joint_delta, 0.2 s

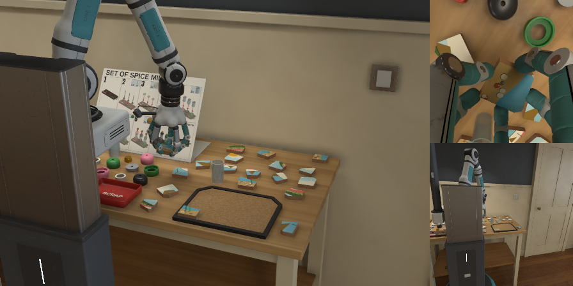R joints 38 12 146 9 27 -27, 290 -158 119, -2 11 -99, 94 -33 -6, 48, tips 0 -26 146, 34 -11 146, 22 29 146, -20 27 146, -32 -10 146. Torso joints 783. Base. Camera -1044 -850 781, 85 34 -40, 37 -93 -1

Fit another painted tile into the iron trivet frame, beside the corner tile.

R613537480474493416485t500506497i488507495m492489496r508492496l509504497 B500500500
